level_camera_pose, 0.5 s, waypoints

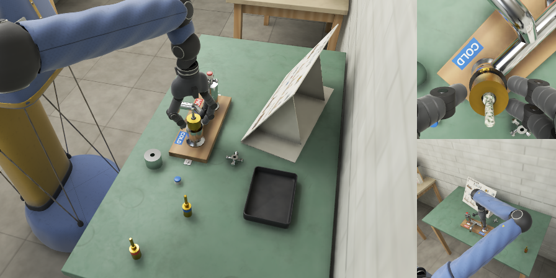R -75 776 833, 1 100 0, 91 -1 41, 47, tips 0 -35 176, 15 34 178, -15 35 178. Base. Camera 894, -3 72 69, 100 3 0
R481694458501600500591499541047t500500500i500500500m500500500 B500500500

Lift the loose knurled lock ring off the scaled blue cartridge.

R481694459500600500599500516047
